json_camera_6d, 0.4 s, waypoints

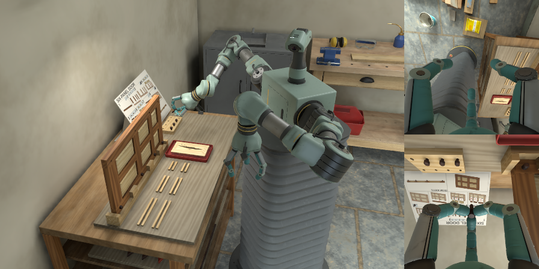R -146 -128 2084, -72 44 53, -55 10 -83, 10, tips 0 -13 132, 11 6 132, -12 6 132. L 141 114 1267, 2 85 53, -94 20 -27, 80, tips 0 48 146, 41 -24 147, -41 -24 147. Base. Camera 2012, -3 -85 -53
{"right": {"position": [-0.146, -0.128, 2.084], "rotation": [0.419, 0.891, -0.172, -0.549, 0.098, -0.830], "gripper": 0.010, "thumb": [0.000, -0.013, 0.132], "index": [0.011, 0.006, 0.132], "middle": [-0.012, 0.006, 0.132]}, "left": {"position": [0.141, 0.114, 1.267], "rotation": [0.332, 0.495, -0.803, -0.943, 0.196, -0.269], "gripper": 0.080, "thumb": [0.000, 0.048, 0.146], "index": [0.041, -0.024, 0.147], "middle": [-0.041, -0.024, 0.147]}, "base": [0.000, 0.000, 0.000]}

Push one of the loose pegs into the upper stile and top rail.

{"right": {"position": [-0.166, -0.149, 1.960], "rotation": [0.044, 0.999, 0.007, -0.331, 0.021, -0.943], "gripper": 0.000, "thumb": [0.000, -0.008, 0.130], "index": [0.003, 0.002, 0.127], "middle": [-0.005, 0.002, 0.127]}, "left": {"position": [0.141, 0.114, 1.267], "rotation": [0.332, 0.497, -0.802, -0.943, 0.196, -0.269], "gripper": 0.080, "thumb": [0.000, 0.047, 0.147], "index": [0.042, -0.024, 0.147], "middle": [-0.041, -0.024, 0.147]}, "base": [0.000, 0.000, 0.000]}
